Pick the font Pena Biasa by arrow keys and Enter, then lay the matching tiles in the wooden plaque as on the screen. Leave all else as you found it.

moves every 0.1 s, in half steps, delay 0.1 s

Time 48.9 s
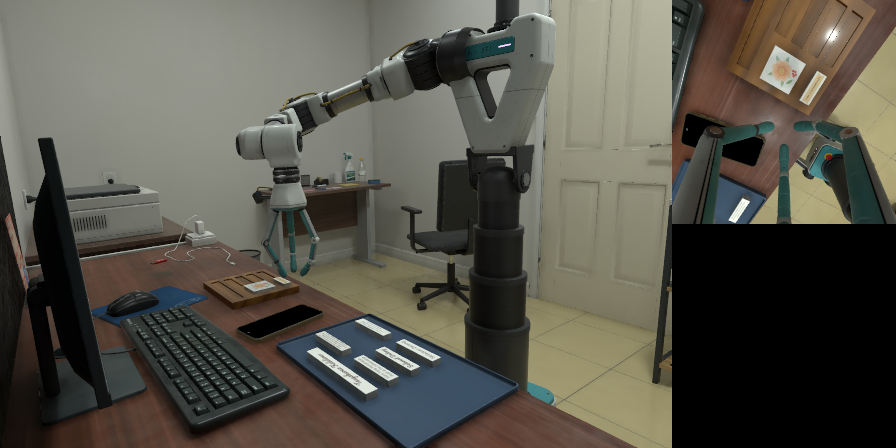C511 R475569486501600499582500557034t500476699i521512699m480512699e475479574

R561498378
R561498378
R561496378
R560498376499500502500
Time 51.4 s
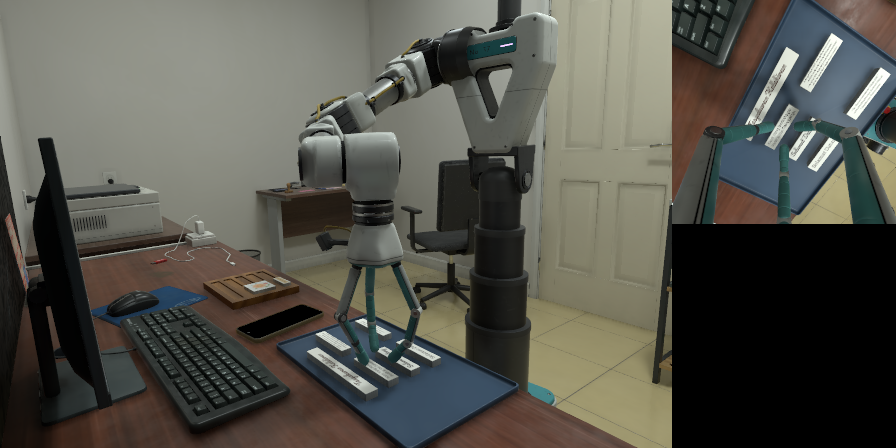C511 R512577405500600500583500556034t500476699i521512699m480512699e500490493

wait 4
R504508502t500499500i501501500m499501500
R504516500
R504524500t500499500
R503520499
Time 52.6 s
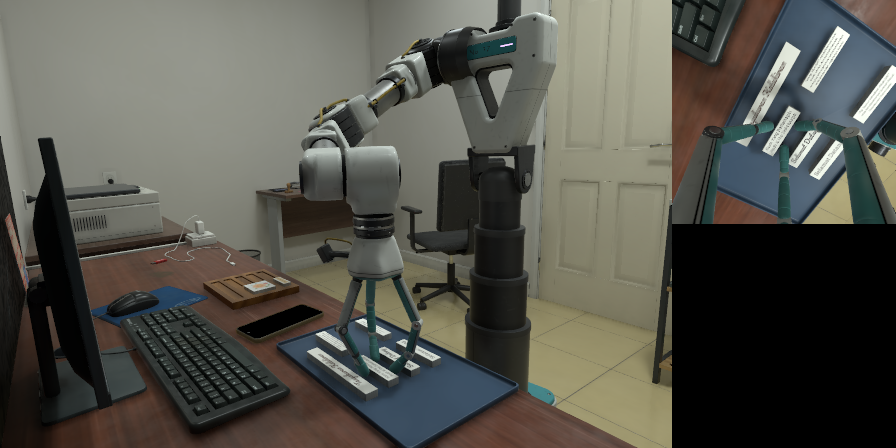C511 R512582405500600500583500556037t500475699i522513699m479513699e502492492

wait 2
Rt500502500i499499500m501499500
Rt500505500i497498500m503498500
hold
Rt500505500i497498500m503498500
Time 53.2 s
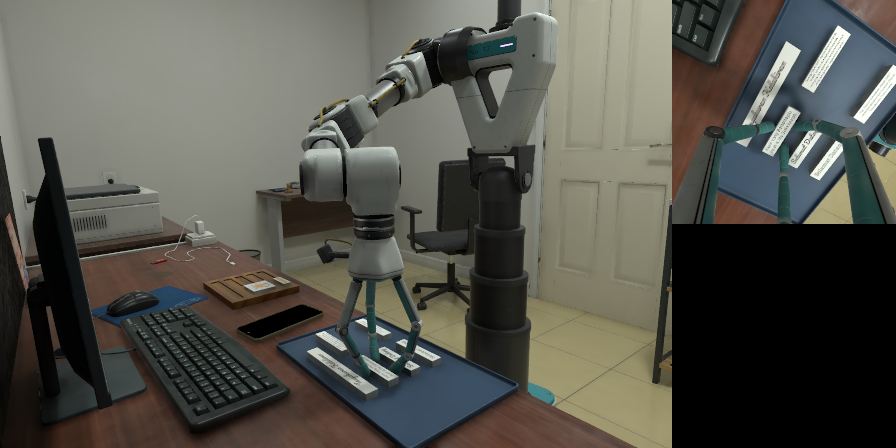C511 R512582405500600500583500556031t500479699i520512699m481511699e502492492

Rt500501500i497498500m503498500
Ri496498500m503498500
Rt500503499i498498499
Rt500506499i497498499m503497499
Rt500507499i498497499m503497499
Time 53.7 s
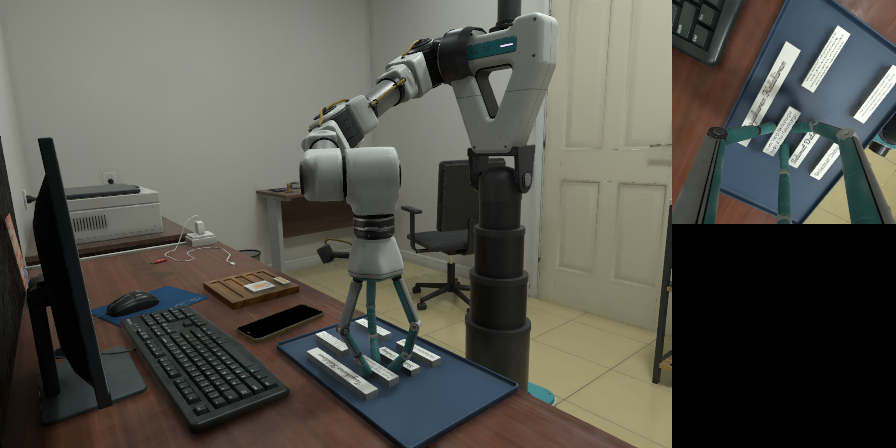C511 R512582405500600500583500556027t500480700i517510699m483510699e502492492

R503494499
R502490501t500505498i498496499
R500474504m503496498
R497456512
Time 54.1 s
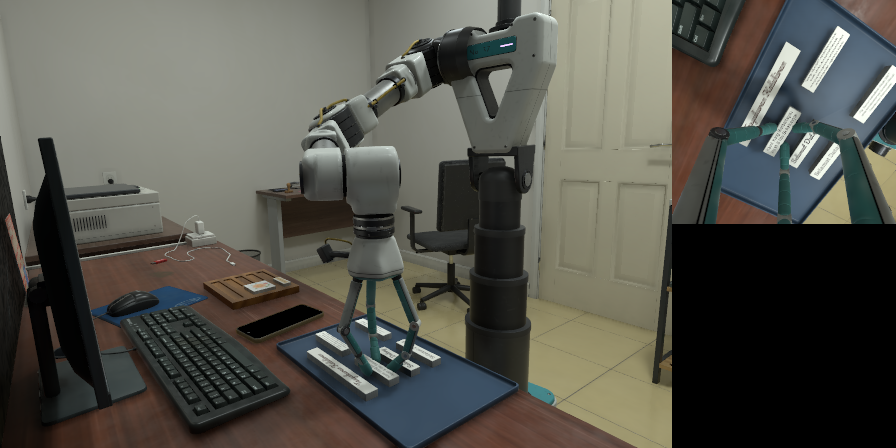C511 R512581405500600500583500556026t500481699i517511699m484511699e501491493

R483438536501500498500i496497499m503497499
R471434563
R453446593502500496500
R444464611
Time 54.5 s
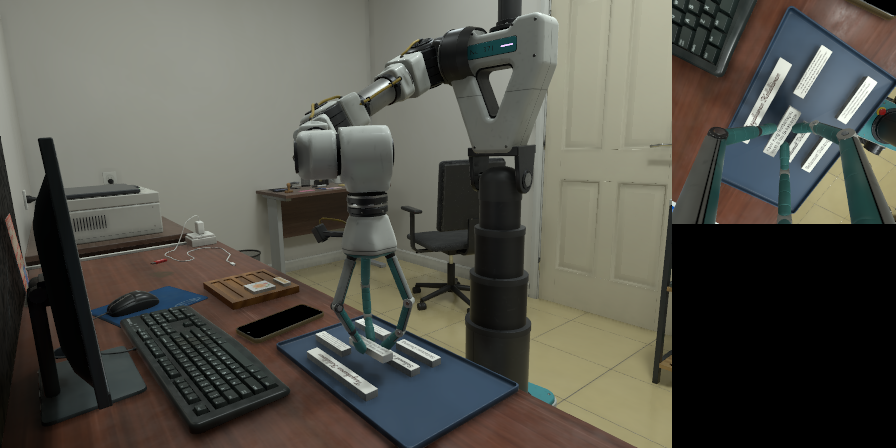C511 R508572412500600500583500556025t500481699i516511699m484511699e492488502

R441480618503500495500
R441492623
R442496621504498495500
R442498621
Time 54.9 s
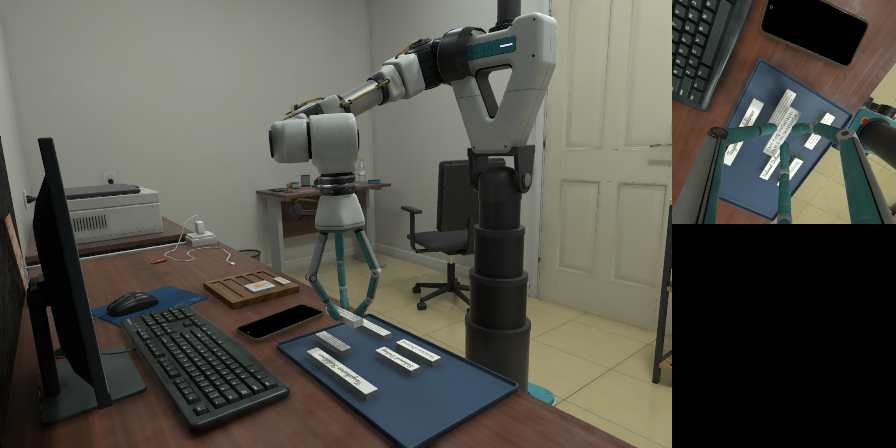C511 R498569432503600500583498556025t500481699i516511699m484511699e481488522

R442496621503498497500i498496499
R442498621502500496500
R441498622503500495500
R439498622
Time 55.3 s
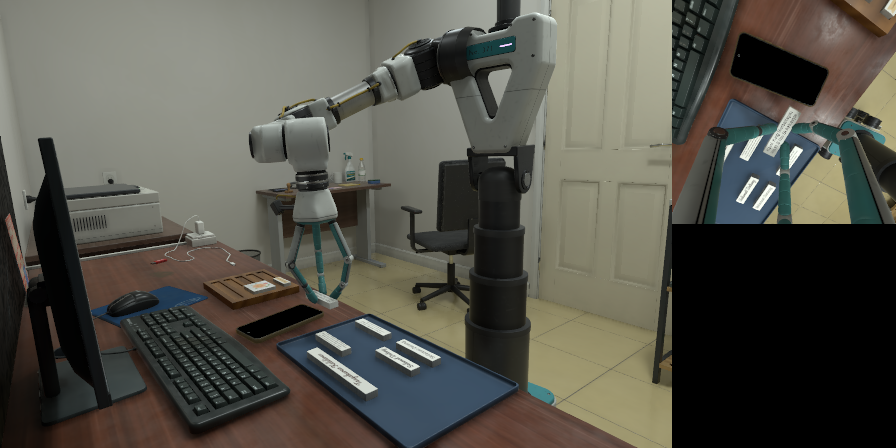C511 R488569453504600501582496557025t500481699i516510699m484511699e475486543

R439496622503500495500
R440496620
R442498621502498496500
R440496620502498496500
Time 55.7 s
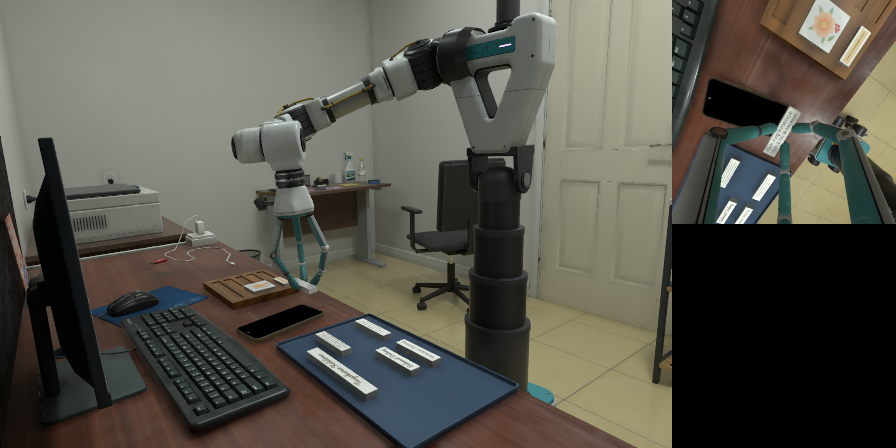C511 R477569474507600502582493557025t500481699i516510699m484511699e474482564

R442498621
R439498622503500497500
R441496623503500497500
R439496622502500496500t500504499m502496499
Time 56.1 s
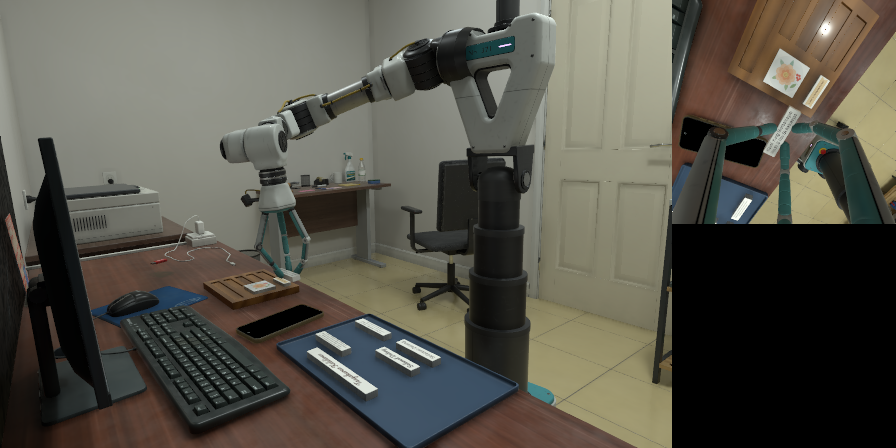C511 R467569495509600503581491557025t500481699i516510699m484511699e476477581

R440498620502500496500
R442502616502500496500
R448508606
R455512592501500498500
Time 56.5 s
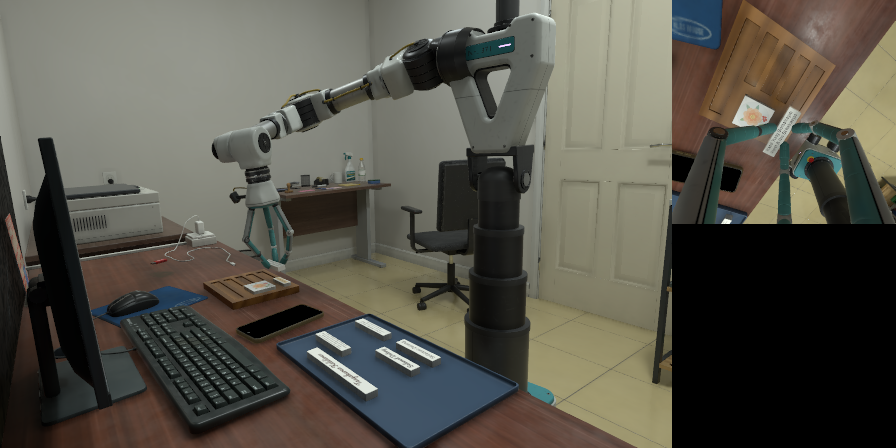C511 R458569514511599504581489557025t500481699i516510699m484510699e479473592

R467522571
R478526547
R491526524
R498522510
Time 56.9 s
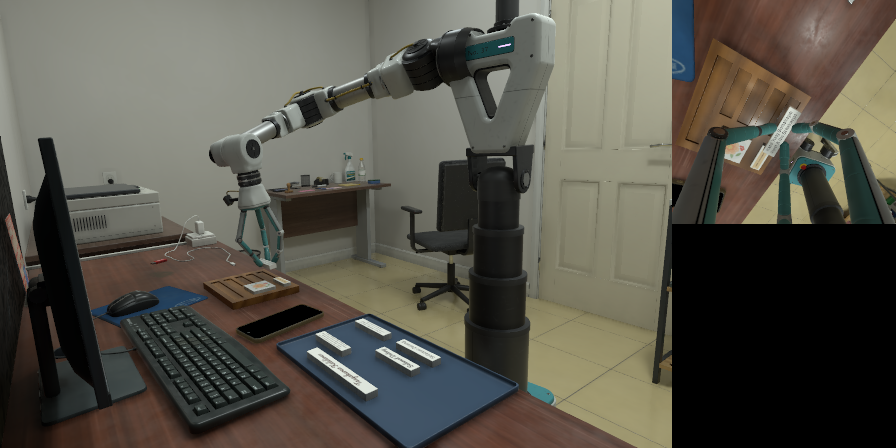C511 R451573528512599504581488557025t500481699i516510699m484510699e482471599

R502514501
hold
hold
hold
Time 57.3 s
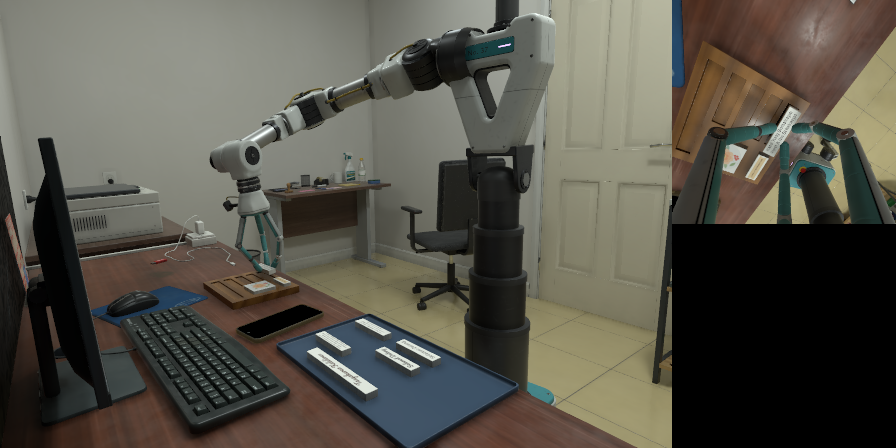C511 R450576529512599504581488557025t500481699i516510699m484510699e482471599

hold
R503502499503498499500
R503508499505498498500
R503510497
R503508499
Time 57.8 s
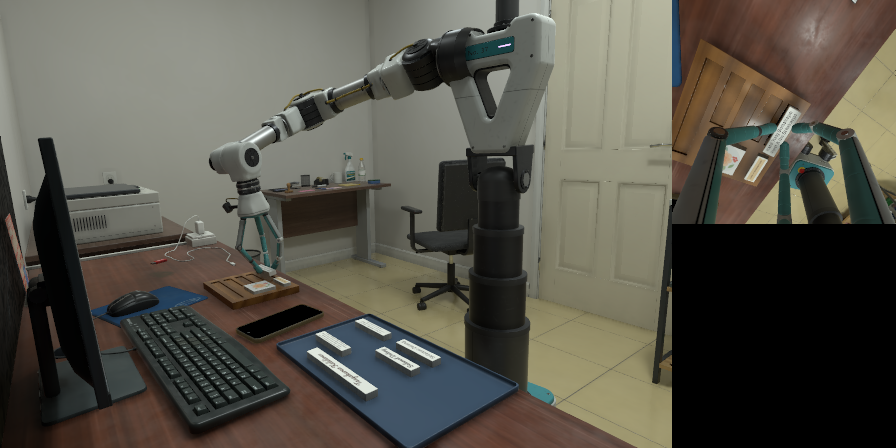C511 R450577529513599506580486558025t500481699i516510699m484510699e482473597

R503504499
R500502500
R502502501498500504500
R504502502498500510500
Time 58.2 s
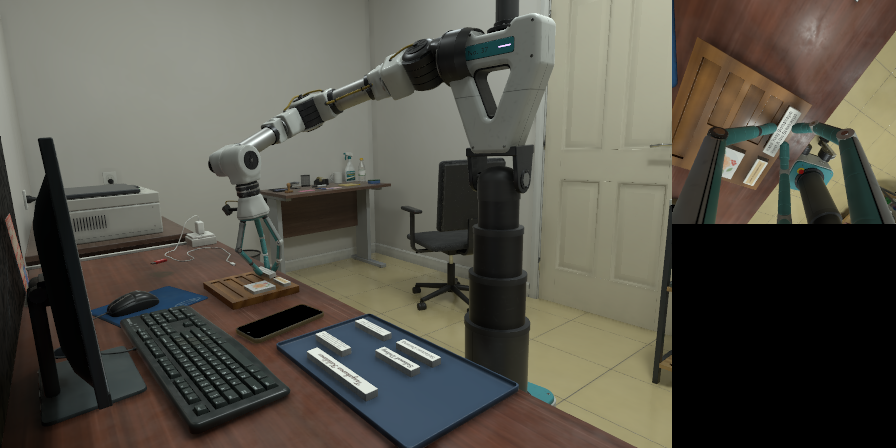C511 R450578529513599506580486558025t500481699i516510699m484510699e482473597

R507502503495500515500
R509502504493500519500i499496499m502496499
R507502503
hold
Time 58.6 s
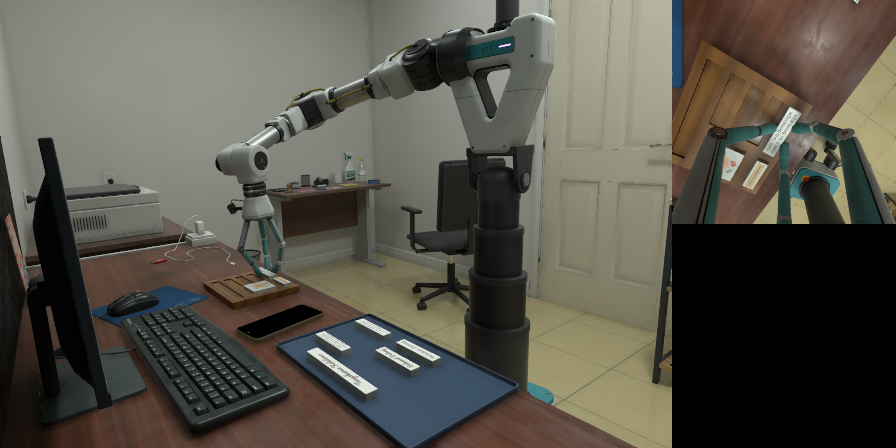C511 R450579529504600503581495558025t500481699i516510699m484510699e483471601

hold
hold
Rt500502500i500498500m501498500
Rt500499500i500499500m500499500
Ri501500500m499500500
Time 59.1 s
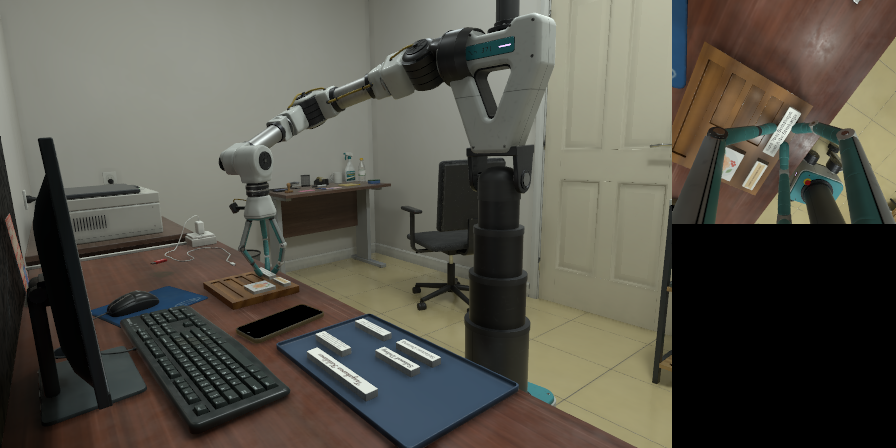C511 R450579529503600503581496558025t500481699i516510699m483510699e484471601

Rt500498500i502501500m498501500
Rt500497500i502501500
hold
Ri501500500m499500500
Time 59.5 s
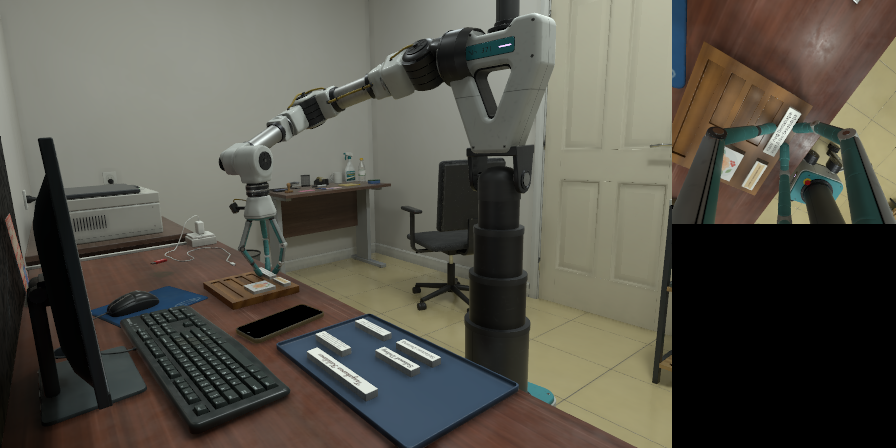C511 R450579529503600503581496558030t500479699i518512699m482512699e484471601

Rt500497501
R501498498
R501496498t500497501
R501492498t500496501
R503486499
R505474494
